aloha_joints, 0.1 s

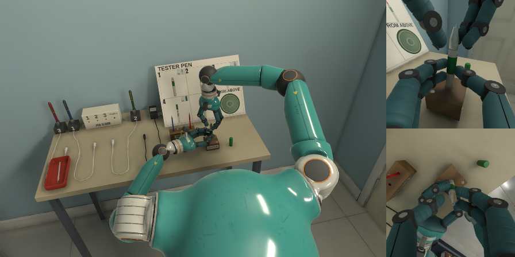R joints 133 44 -97 78 -66 82 6, 568 -56 125, 1 -1 -100, -62 -78 0, 17, tips 0 -18 145, 12 17 147, -12 17 147. L joints 53 28 -22 98 -89 38 -140, 566 -52 71, 34 -94 -5, -94 -34 0, 8, tips 0 14 145, 12 -11 147, -12 -12 146. Torso joints 388. Base. Camera -361 136 863, 78 -10 -62, -17 -98 -6
[0.925, 0.487, -0.380, 1.712, -1.550, 0.661, -2.449, 0.06, 0.000, 0.014, 0.145, 0.012, -0.011, 0.147, -0.012, -0.012, 0.146, 2.329, 0.775, -1.694, 1.354, -1.160, 1.435, 0.102, 0.14, 0.000, -0.018, 0.145, 0.012, 0.017, 0.147, -0.012, 0.017, 0.147, 0.388, 0.000, 0.000, 0.000]

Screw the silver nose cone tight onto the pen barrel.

[0.925, 0.487, -0.380, 1.712, -1.550, 0.661, -2.450, 0.00, 0.000, -0.001, 0.139, 0.012, 0.002, 0.141, -0.012, -0.002, 0.142, 2.292, 0.778, -1.631, 1.363, -1.202, 1.470, -0.338, 0.14, 0.000, -0.018, 0.145, 0.012, 0.017, 0.147, -0.012, 0.017, 0.147, 0.388, 0.000, 0.000, 0.000]
